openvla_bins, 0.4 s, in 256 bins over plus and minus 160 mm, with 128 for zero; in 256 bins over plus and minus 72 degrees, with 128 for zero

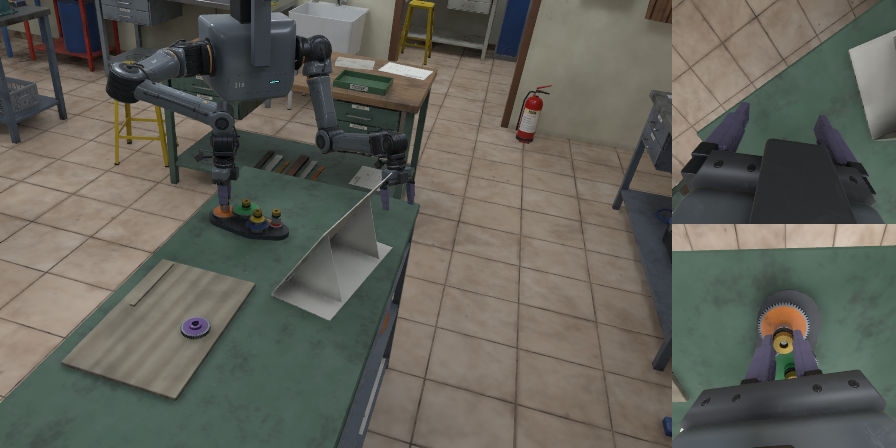R -367 -86 1834, -8 84 54, 13 -52 84, 27. L 216 -70 1921, 9 96 26, -88 20 -44, 94. Base. Camera 1031, 8 -84 -54

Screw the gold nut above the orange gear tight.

128 128 128 127 140 136 113 128 128 128 128 128 128 255 128 128 128
